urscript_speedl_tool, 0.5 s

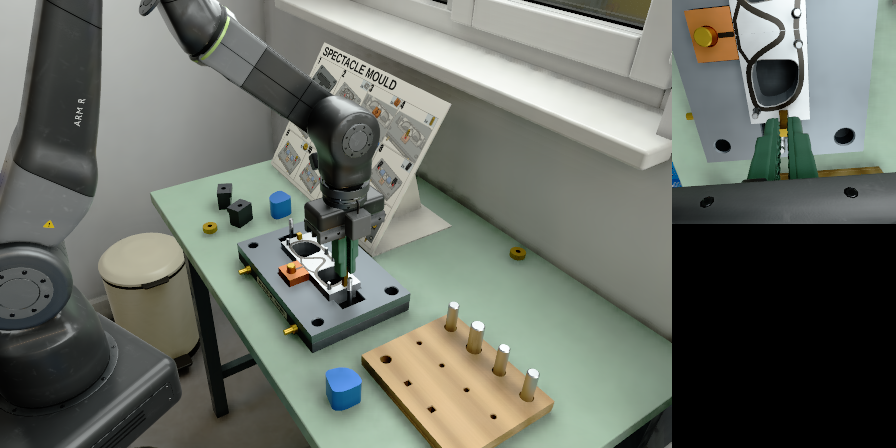R 14 533 679, 1 100 -1, 85 0 52, 6. Camera 611, 0 56 83, 100 0 0

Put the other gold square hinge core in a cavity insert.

speedl(in_tool([0.001, 0.000, 0.031, 0.00, 0.00, 0.00]), a=5)
rq_move(255)
